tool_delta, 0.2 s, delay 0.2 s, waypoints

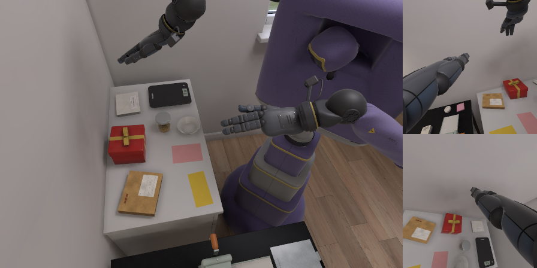R -119 415 539, -1 99 -12, -95 3 32, 27, tips 51 88 63, 26 130 84, 7 130 84. L 134 455 382, -44 84 33, 87 31 37, 27, tips 51 -88 63, 26 -130 84, 7 -130 84. Camera 1721, 2 79 62, 100 -3 0

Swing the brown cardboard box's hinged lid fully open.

R539508482506493478499i500500500m500500500 L510471518489483526501i500500500m500500500
